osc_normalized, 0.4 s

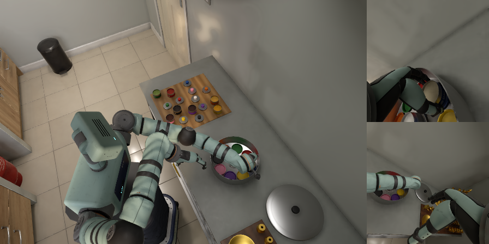R 404 20 367, 0 0 -100, 100 0 0, 81, tips 13 -10 103, 18 89 104, 3 90 105. L 683 181 39, 0 0 -100, -49 -87 0, 57, tips 13 -5 104, 18 -74 105, 3 -74 105. Base. Camera 489 -365 1232, -12 55 -82, 99 8 -9

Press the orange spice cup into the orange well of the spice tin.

[0.000, 0.000, 0.000, 0.000, 0.000, 0.000, -1.00, 0.000, 0.000, 0.000, 0.000, 0.000, 0.000, 0.000, 0.000, 0.000, -0.009, 0.016, 0.286, 0.000, 0.000, 0.000, -0.60, -0.001, 0.021, 0.000, -0.006, -0.019, 0.000, 0.000, -0.023, 0.000, 0.000, 0.000, 0.000]
